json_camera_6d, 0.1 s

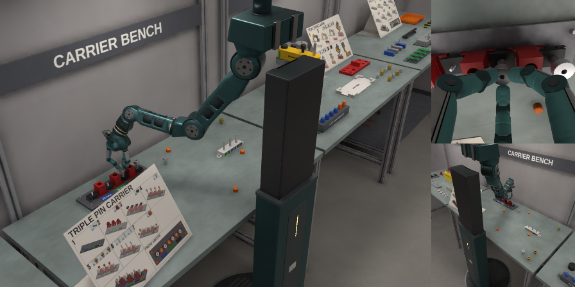R -391 91 1952, 2 86 51, 96 -16 22, 15, tips 0 -15 153, 14 8 153, -14 8 153. Base. Camera 1174, -1 -85 -52
{"arm": {"position": [-0.391, 0.091, 1.952], "rotation": [-0.268, -0.491, 0.829, 0.963, -0.155, 0.220], "gripper": 0.015, "thumb": [0.000, -0.015, 0.153], "index": [0.014, 0.008, 0.153], "middle": [-0.014, 0.008, 0.153]}, "base": [0.000, 0.000, 0.000]}

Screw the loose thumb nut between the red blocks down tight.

{"arm": {"position": [-0.392, 0.092, 1.953], "rotation": [-0.689, -0.366, 0.625, 0.724, -0.366, 0.584], "gripper": 0.015, "thumb": [0.000, -0.016, 0.153], "index": [0.014, 0.008, 0.153], "middle": [-0.013, 0.007, 0.153]}, "base": [0.000, 0.000, 0.000]}
